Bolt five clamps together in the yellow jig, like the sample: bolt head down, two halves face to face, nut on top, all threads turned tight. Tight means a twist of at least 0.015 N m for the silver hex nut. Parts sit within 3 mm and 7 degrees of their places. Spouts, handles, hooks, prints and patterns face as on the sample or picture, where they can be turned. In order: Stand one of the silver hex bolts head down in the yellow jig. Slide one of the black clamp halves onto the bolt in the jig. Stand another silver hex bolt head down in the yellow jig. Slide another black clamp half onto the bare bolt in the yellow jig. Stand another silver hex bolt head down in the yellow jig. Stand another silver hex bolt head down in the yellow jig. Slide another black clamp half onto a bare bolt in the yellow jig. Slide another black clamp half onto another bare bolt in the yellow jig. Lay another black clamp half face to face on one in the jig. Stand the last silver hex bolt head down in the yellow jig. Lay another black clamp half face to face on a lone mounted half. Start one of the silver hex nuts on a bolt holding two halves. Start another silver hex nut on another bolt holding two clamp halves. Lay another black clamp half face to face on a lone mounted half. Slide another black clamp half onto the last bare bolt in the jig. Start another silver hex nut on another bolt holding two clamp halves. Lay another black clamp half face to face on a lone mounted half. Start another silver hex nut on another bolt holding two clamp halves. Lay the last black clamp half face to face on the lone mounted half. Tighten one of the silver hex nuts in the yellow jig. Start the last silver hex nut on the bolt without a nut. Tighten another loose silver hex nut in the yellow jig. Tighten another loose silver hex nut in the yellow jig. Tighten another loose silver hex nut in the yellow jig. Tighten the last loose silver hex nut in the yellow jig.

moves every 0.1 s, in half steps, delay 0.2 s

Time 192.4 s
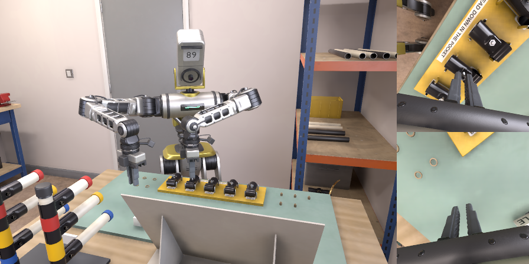C517 R435625498500600500577500436014e384561549 L489629519500600500514500401009e551557551

hold
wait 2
R503500499
hold
R500500500
hold
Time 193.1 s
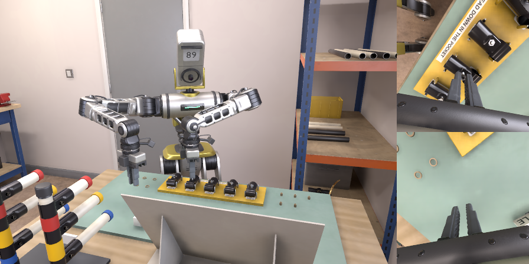C517 R435625498500600500577500436014e384561549 L490629518500600500513500401009e551557551

L500502500
L500506500
L500508500
L500508500
L500508500
hold
L500502500
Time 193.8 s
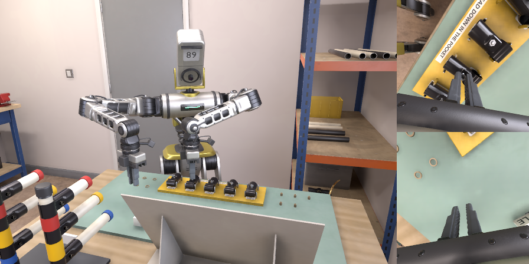C517 R435625498500600500577500436014e384561549 L490630518500600500513500401009e551557551

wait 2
L499502502500550500500
L499502502500600500500e505512498
L500502500500618500500
L500502500502620501500e505514498
L502502501500620500500
